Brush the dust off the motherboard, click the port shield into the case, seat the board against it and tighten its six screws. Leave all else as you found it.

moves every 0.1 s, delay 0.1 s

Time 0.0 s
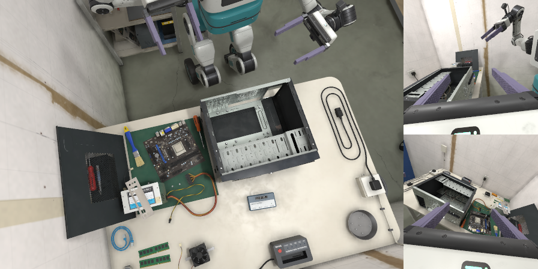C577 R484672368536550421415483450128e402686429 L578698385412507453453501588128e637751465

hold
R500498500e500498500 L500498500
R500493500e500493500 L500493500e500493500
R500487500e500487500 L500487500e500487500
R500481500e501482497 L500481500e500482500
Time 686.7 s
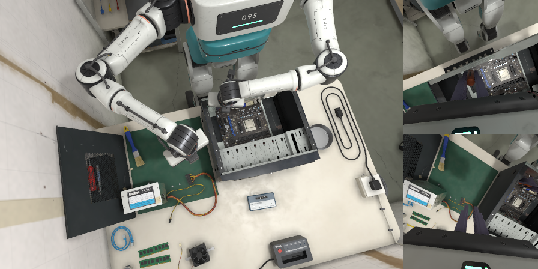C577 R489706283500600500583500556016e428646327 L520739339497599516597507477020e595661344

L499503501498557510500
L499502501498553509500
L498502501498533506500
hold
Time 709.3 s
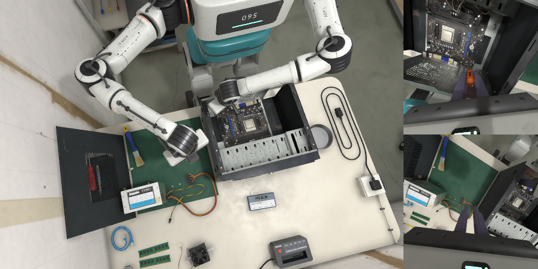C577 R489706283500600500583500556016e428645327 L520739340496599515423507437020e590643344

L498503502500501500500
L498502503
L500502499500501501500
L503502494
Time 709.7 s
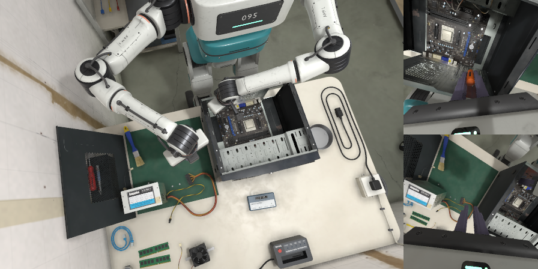C577 R489706283500600500583500556016e428645327 L519739340497599515422507438020e589644344

L502502499e501499500
L501502505e499494501
L499502502
L498502496
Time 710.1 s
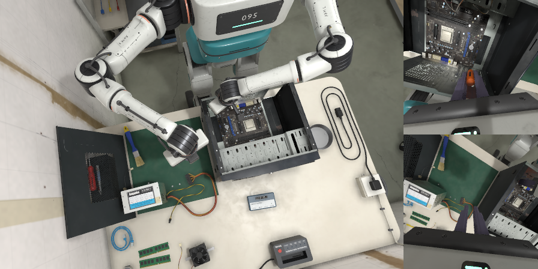C577 R489706283500600500583500556016e428645327 L519739340496599514422506438020e590643344

L499502497501501500500
L500502500
L501502502
hold
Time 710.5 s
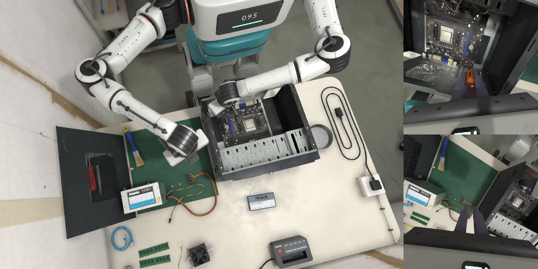C577 R489706283500600500583500556016e428645327 L519739340496599515421507439020e589643344

hold
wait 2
L501502500
L503502500
L504502501
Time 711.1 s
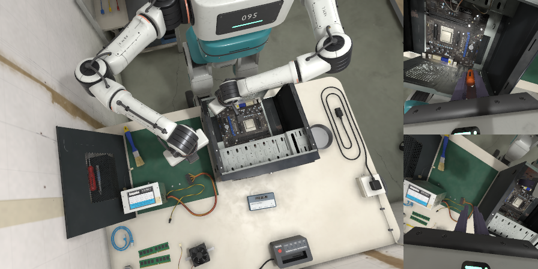C577 R489706283500600500583500556016e428645327 L520739340496599515421506439020e590643344

L500502501
L495502501500499498500
L498501499
L504500498
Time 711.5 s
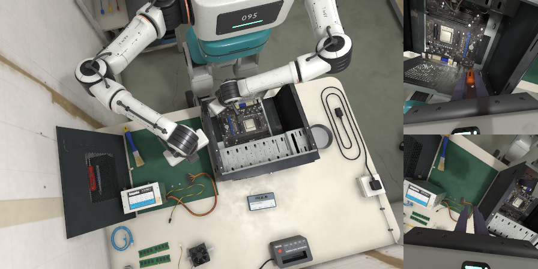C577 R489706283500600500583500556016e428645327 L519740340497599515422508438020e588643344

L502500501
L498500504
L497500503
L500500499
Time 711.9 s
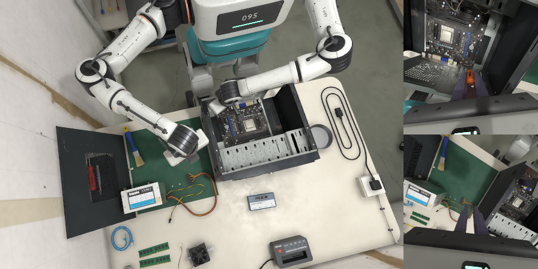C577 R489706283500600500583500556016e428645327 L519739340497599514422507438020e589642344

hold
hold
hold
hold
